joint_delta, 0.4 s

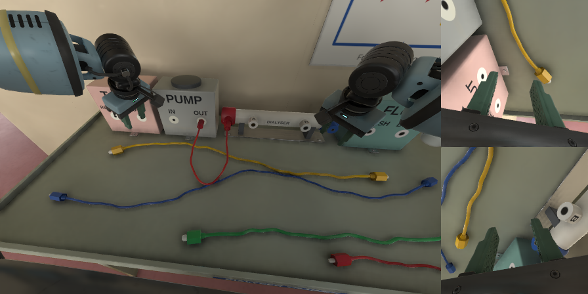R joints 120 45 -89 100 77 -94 103, 566 -269 131, 28 -17 -95, 74 66 10, 45. L joints 144 42 -124 96 -90 80 -63, 573 326 131, 23 30 -93, -92 39 -10, 45. Torso joints 437. Base. Head 6 45. Camera 178 10 441, 70 8 -71, 11 -99 0

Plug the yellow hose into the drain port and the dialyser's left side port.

R515590485507490453538500 L490542507468504584589500 T499 B500500500 E500500
